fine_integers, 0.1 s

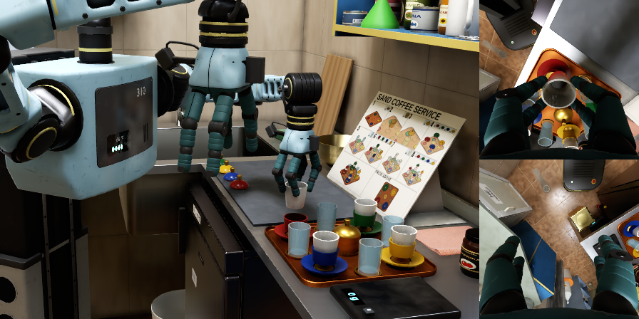R 424 -266 334, 0 0 -100, 0 100 0, 112, tips 19 -66 131, 19 66 131, -19 66 131, -19 -66 131. L 378 278 122, 0 0 -100, 37 93 0, 32, tips 19 24 131, 19 -24 131, -19 -24 131, -19 23 131. Base. Camera 709 -939 526, -35 90 -27, 93 37 3
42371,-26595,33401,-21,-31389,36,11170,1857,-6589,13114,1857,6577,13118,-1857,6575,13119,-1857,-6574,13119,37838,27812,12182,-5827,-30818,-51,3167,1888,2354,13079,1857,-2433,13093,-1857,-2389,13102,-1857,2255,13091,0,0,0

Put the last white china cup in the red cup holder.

42330,-26621,33413,-20,-31382,20,11170,1857,-6583,13117,1857,6567,13123,-1857,6567,13123,-1857,-6567,13123,38520,26014,11331,-5857,-30880,6,1687,1861,1495,12880,1857,-1071,12696,-1857,-1031,12706,-1857,981,12699,8,-3,-2
